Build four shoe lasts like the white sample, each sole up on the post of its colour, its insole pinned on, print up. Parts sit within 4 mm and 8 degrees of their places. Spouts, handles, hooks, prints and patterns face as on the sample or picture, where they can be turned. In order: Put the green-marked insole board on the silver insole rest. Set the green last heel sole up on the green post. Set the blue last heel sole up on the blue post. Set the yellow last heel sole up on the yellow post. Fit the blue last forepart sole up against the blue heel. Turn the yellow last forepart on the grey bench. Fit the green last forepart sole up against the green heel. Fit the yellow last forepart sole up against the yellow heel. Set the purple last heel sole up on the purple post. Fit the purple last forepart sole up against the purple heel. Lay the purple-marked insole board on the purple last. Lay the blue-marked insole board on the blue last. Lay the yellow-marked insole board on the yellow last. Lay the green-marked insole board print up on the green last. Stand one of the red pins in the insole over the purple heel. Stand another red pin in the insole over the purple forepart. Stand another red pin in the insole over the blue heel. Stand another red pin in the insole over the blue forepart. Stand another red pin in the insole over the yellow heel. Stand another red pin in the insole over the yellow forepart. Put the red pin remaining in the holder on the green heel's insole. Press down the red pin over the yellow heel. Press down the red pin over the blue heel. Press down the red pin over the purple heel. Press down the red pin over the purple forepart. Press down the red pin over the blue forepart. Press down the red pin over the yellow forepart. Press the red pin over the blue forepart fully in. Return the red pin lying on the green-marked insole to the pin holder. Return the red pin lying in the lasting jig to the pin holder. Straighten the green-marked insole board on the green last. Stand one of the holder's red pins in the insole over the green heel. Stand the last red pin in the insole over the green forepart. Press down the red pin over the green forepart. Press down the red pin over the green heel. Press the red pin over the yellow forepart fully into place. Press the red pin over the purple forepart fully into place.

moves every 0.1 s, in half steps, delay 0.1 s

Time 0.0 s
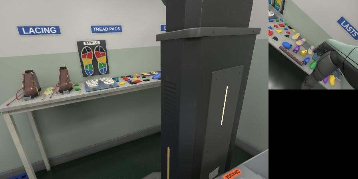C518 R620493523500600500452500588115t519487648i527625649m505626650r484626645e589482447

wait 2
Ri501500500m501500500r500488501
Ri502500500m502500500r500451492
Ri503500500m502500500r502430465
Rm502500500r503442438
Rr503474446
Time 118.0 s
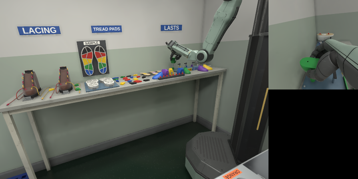C518 R610543629485574565595492531040t518524649i531584650m508582650r487551568e634529509

R501510498
R500512500
R500516500
R500518500
R501520498i497476493m500483494
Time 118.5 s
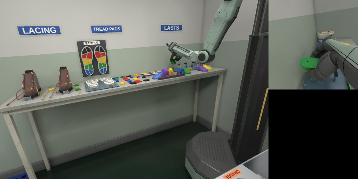C518 R610546629483572567595494531040t518524649i531584650m508582650r487551568e636530507

R499522497
R500518500
R500512500
R500506500
hold
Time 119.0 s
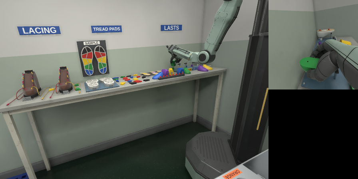C518 R610551629483572567595493531040t518524649i531584651m508583650r487551568e636530506

hold
Rt503521496i499488497m500491497
R500500500t499500500i500499500m500499500
Rt500499500i500501500m500501500
hold
Rt500501500i500501500m500501500
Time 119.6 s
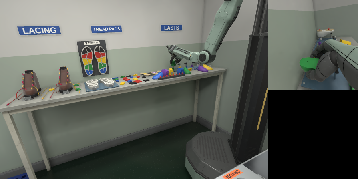C518 R610551629483572567595494531044t518521649i531585651m509584650r487551568e636530506

Rt500500499i500501500m500501500
R500498500t500496500i499505500m500505500r500500501
Rt501494499i499509499m500509499r500498506
Rt501495500r500499506
Rt501499500i500503499m500505500r500499507
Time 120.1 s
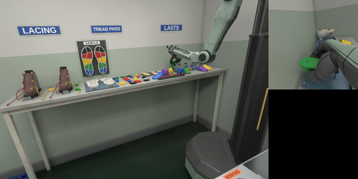C518 R610551629483572567595494531053t518518648i530591650m509589650r487551569e636530506

Rr500499506
Rt501502500r500499505
R499496497r500499503
R499484493t500501500
R500470487
